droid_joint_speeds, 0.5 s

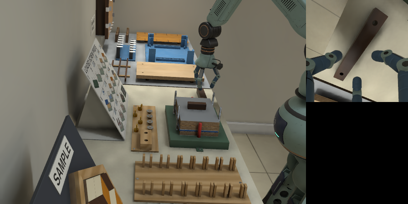R joints 40 42 104 4 31 -52, 378 -324 70, -1 0 -100, 99 16 -1, 58, tips 0 -37 147, 32 19 147, -32 19 147. Torso joints 321. Base. Camera 454 1325 671, 8 -91 -40, -99 -12 7

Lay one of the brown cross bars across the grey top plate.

[0.01, 0.03, -0.01, 0.01, -0.02, 0.00, 0.59, 0.000, 0.000, 0.000, 0.000, 0.000, 0.000, 0.000, 0.000, 0.000, 0.000, 0.000, 0.000, 0.000]
